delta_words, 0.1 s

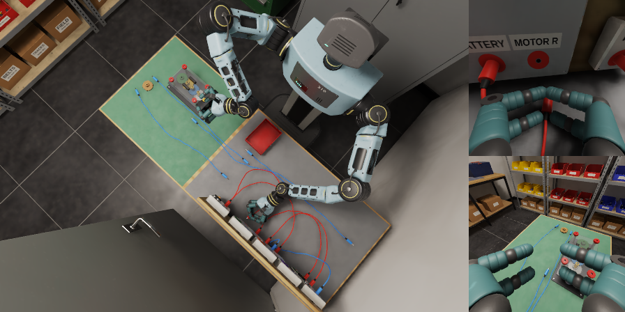R -142 1072 370, -86 47 21, 23 0 97, 32, tips 19 -24 109, 19 24 110, -19 24 109, -19 -24 109. L 74 1346 -95, -69 47 -56, -63 0 78, 0, tips 19 5 111, 19 -7 112, -19 -13 109, -19 12 109. Base. Camera 2213, 0 99 15, 100 0 0

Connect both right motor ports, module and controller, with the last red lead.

R right 0t500500500i500500500m500500500r500500501 L down 1 tipaway 0 open 1t500496495i500507493m500505497r500495497 B500500500
